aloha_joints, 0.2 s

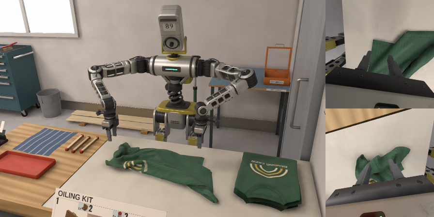R joints 88 52 -109 98 -94 71 -43, 447 -265 922, 0 -1 -100, -100 1 0, 50. L joints 96 54 -122 114 -98 63 151, 382 238 913, 0 0 -100, 100 -1 0, 46. Torso joints 489. Base. Camera 1728 499 1729, -86 -30 -40, -31 95 -4
[1.677, 0.942, -2.136, 1.988, -1.719, 1.104, 2.629, 0.41, 1.538, 0.912, -1.898, 1.706, -1.643, 1.232, -0.754, 0.45, 0.489, 0.000, 0.000, 0.000]

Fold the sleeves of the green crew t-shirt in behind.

[1.667, 0.938, -2.138, 1.985, -1.728, 1.096, 2.634, 0.41, 1.528, 0.900, -1.901, 1.702, -1.650, 1.222, -0.770, 0.45, 0.489, 0.000, 0.000, 0.000]
